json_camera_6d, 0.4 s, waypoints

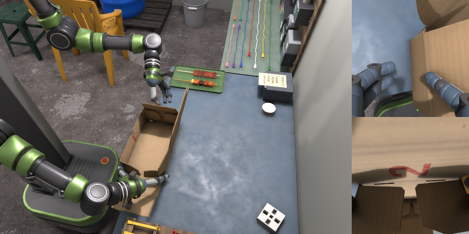R -118 198 968, 20 -21 96, -98 -14 17, 126, tips 0 -88 137, 12 82 140, -12 86 138. L -50 -57 1089, 31 88 37, -39 47 -79, 43, tips 0 30 145, 12 -30 147, -12 -30 146. Base. Camera 1684, -4 -61 -79
{"right": {"position": [-0.118, 0.198, 0.968], "rotation": [-0.095, 0.969, 0.228, -0.976, -0.136, 0.171], "gripper": 0.126, "thumb": [0.000, -0.088, 0.137], "index": [0.012, 0.082, 0.140], "middle": [-0.012, 0.086, 0.138]}, "left": {"position": [-0.050, -0.057, 1.089], "rotation": [0.870, -0.097, -0.484, -0.387, 0.472, -0.792], "gripper": 0.043, "thumb": [0.000, 0.030, 0.145], "index": [0.012, -0.030, 0.147], "middle": [-0.012, -0.030, 0.146]}, "base": [0.000, 0.000, 0.000]}

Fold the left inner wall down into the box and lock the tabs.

{"right": {"position": [-0.118, 0.198, 0.969], "rotation": [-0.096, 0.968, 0.230, -0.975, -0.138, 0.172], "gripper": 0.126, "thumb": [0.000, -0.079, 0.142], "index": [0.012, 0.073, 0.146], "middle": [-0.012, 0.076, 0.144]}, "left": {"position": [-0.048, -0.055, 1.092], "rotation": [0.870, -0.095, -0.484, -0.387, 0.479, -0.788], "gripper": 0.041, "thumb": [0.000, 0.029, 0.145], "index": [0.012, -0.030, 0.147], "middle": [-0.012, -0.030, 0.147]}, "base": [0.000, 0.000, 0.000]}
